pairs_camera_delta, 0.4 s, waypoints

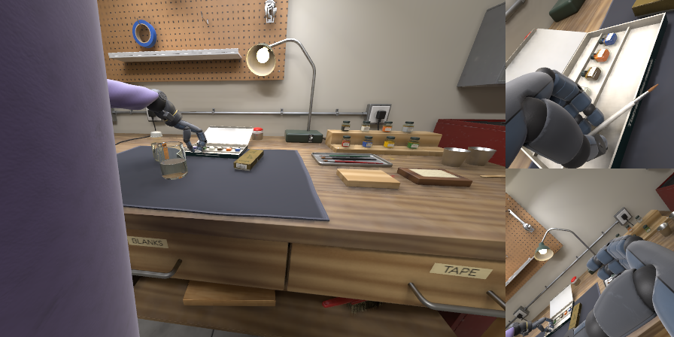R 298 -121 -53, -81 -14 57, 58 -27 77, 83, tips 17 -11 104, 26 92 107, 7 92 107. L -221 -77 665, 6 94 33, -75 26 -61, 9, tips 17 -28 105, 26 -52 106, 7 -52 106. Head 52 21. Camera 199, 0 -93 -37

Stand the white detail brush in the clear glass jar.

R: position x=+0 y=+0 z=+0 rotation rx=+0.1 ry=+0.0 rz=+0.0 | L: position x=+1 y=+0 z=+1 rotation rx=+0.0 ry=+0.0 rz=-0.1 grip=-8 thumb thumb_x=+0 thumb_y=-3 thumb_z=+0 index index_x=+0 index_y=+7 index_z=+0 middle middle_x=+0 middle_y=+5 middle_z=+0 | head pan=+0.1 tilt=+0.0
